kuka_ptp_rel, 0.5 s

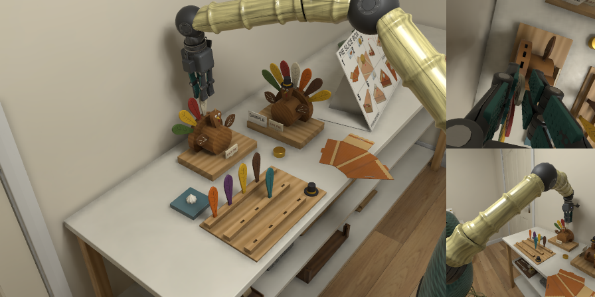R joints 130 21 24 61 -38 -78 111, 933 -357 222, -3 -11 -99, -98 18 1, 16. Torso joints 463. Base. Camera 201 707 966, 43 -68 -60, -86 -51 -4

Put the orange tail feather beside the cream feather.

PTP_REL {A1 1.35, A2 -1.05, A3 -0.11, A4 -2.29, A5 1.28, A6 -3.03, A7 -1.04}
